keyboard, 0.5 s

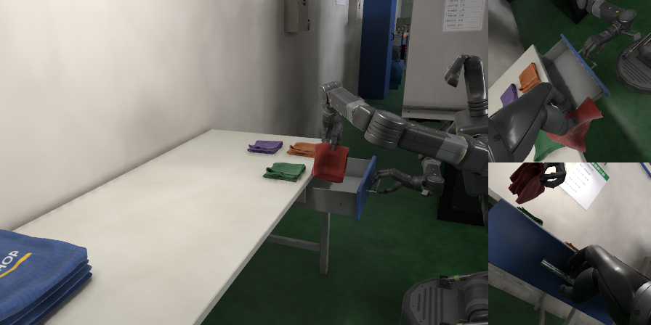R 563 699 1626, -75 57 33, -52 -82 24, 36, tips 15 21 124, 21 72 125, 4 72 125, -12 71 122, -27 73 109. L 330 467 1469, -12 96 -27, -39 -29 -87, 5, tips 15 -31 125, 21 -52 126, 4 -50 127, -13 -48 121, -28 -49 109. Base. Camera 1405, -1 33 94, 100 3 0

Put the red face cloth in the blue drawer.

R> d56 r12 w29 k1 l1 x1 thumb 0 1 0 L> a6 f49 s8 k6 j3 x5
